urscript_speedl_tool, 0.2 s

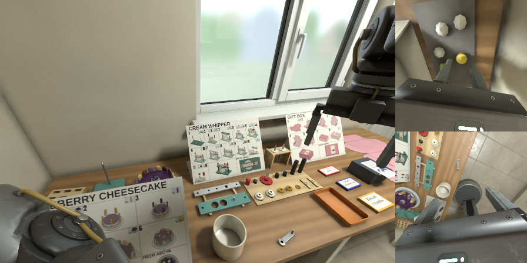R 306 190 275, 0 100 0, 77 0 -64, 110. L -550 554 182, 1 100 0, -100 1 5, 42. Base. Camera 1358, 0 47 88, 100 0 0

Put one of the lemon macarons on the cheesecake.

speedl(in_tool([0.000, 0.000, 0.000, 0.00, 0.00, 0.00]), a=5) # right
rq_move(0) # right
speedl(in_tool([0.008, 0.001, 0.023, 0.00, 0.00, 0.00]), a=5) # left
rq_move(157) # left
set_base([0.000, 0.000, 0.00])
